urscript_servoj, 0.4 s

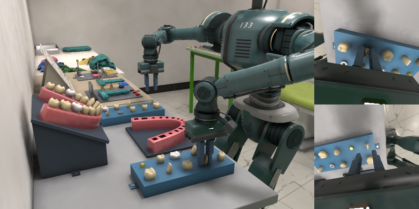R joints 76 69 -80 126 -96 90 -34, 358 -273 117, 0 0 -100, -100 -1 0, 28. L joints 97 60 -117 111 -94 69 -39, 411 282 53, 0 0 -100, 100 0 0, 15. Torso joints 430. Base. Camera 799 886 469, -35 -88 -33, -92 38 -2
servoj([1.3267, 1.2100, -1.4046, 2.2017, -1.6803, 1.5694, -0.5981]) # right
rq_move(189) # right
servoj([1.6983, 1.0483, -2.0406, 1.9443, -1.6439, 1.2119, -0.6730]) # left
rq_move(220) # left
set_torso([0.430])
set_base([0.000, 0.000, 0.0000])

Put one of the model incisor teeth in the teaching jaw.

servoj([1.3219, 1.2099, -1.4080, 2.2006, -1.6863, 1.5638, -0.5987]) # right
servoj([1.7892, 1.0643, -2.0088, 1.9852, -1.5726, 1.3006, -0.6817]) # left
rq_move(232) # left
set_torso([0.432])
set_base([0.000, 0.000, 0.0002])
